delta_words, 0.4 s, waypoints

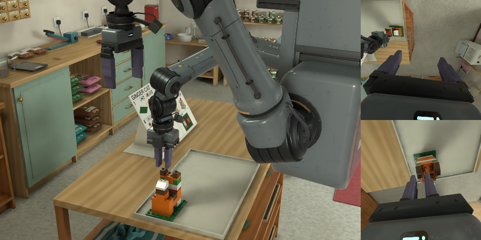R -53 666 1237, 0 100 0, 91 0 -41, 22. L -136 298 991, 0 100 0, -53 0 -85, 94. Base. Camera 831, 0 38 92, 100 0 0

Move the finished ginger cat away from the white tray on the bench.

R right 3 up 5 near 42 tipaway 0 open 40 L right 0 B500500500
